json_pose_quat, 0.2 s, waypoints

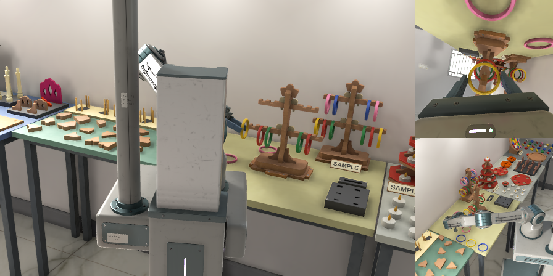R 564 -114 130, -38 -86 -33, 91 -31 -26, 76. Base. Camera -1018 -86 692, 93 6 -36, 8 -100 4
{"arm": {"position": [0.564, -0.114, 0.130], "rotation": [0.244, 0.616, 0.535, -0.525], "gripper": 0.076}, "base": [0.000, 0.000, 0.000]}

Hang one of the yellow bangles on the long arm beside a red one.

{"arm": {"position": [0.557, -0.133, 0.128], "rotation": [0.244, 0.616, 0.535, -0.524], "gripper": 0.072}}
